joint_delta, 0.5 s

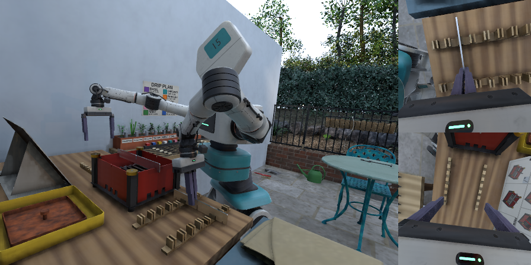R joints 104 24 -107 22 -68 102 -122, 611 -356 168, -7 12 -99, 87 50 0, 128. L joints 117 36 -124 139 -81 73 32, 253 191 31, -10 19 -98, 88 48 0, 4. Torso joints 290. Base. Camera 500 822 387, -37 -92 -14, -93 36 7

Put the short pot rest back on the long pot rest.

R500501500500500500500500 L558509546495588535450496 B500500500
